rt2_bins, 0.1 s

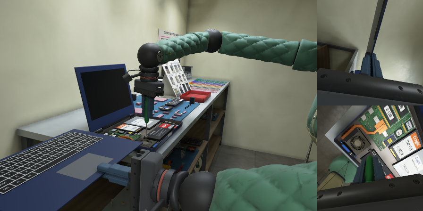R 735 224 108, 0 0 -100, 91 -41 0, 17. L 654 614 88, 100 0 0, 0 0 100, 3. Base. Camera 392 999 343, 35 -91 -23, -93 -37 6

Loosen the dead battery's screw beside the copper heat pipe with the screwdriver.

0 129 128 130 128 128 90 255 128 128 128 128 128 128 255 128 128 128
